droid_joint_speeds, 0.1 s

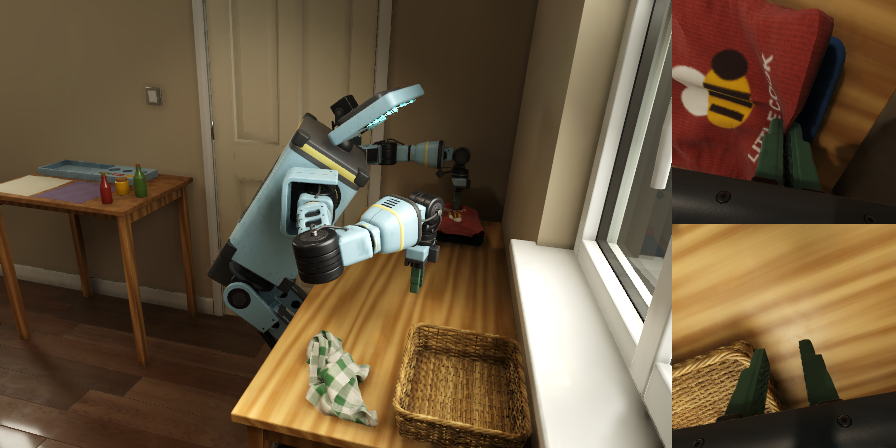R joints 119 91 -76 133 98 -99 65, 339 -404 918, 0 -1 -100, 38 92 -1, 29. L joints 116 49 -81 65 92 -92 9, 616 403 857, -2 -12 -99, 13 98 -12, 4. Torso joints 338. Base. Camera 141 -1498 1508, -1 93 -37, 100 2 3

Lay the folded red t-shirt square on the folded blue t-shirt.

[0.00, 0.00, 0.00, 0.00, 0.00, 0.00, 0.00, 0.74, -0.03, -0.06, -0.02, -0.12, -0.06, 0.05, -0.23, 1.00, 0.000, 0.000, 0.000, 0.00]
